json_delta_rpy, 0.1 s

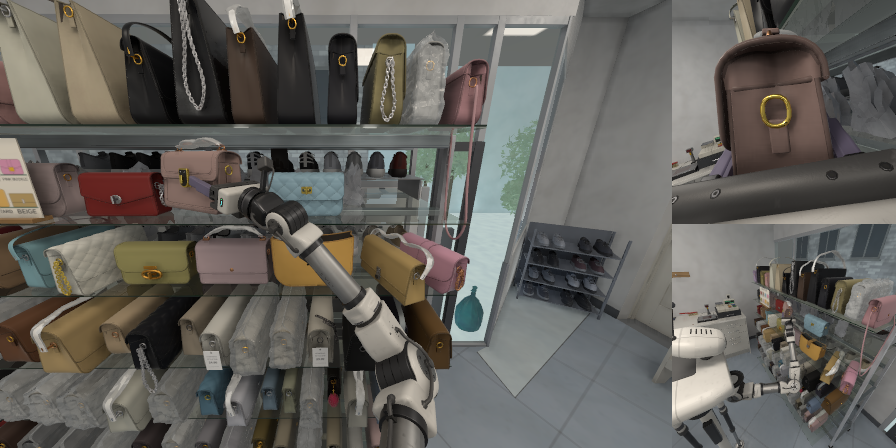R 785 286 1442, 43 85 30, 89 -45 -1, 67. Base. Head 0 17. Camera 264 0 1499, 96 0 -30, 0 -100 0

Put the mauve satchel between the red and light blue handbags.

{"arm": {"position": {"x": 15.9, "y": 1.5, "z": -0.8}, "grip": 0.53}}
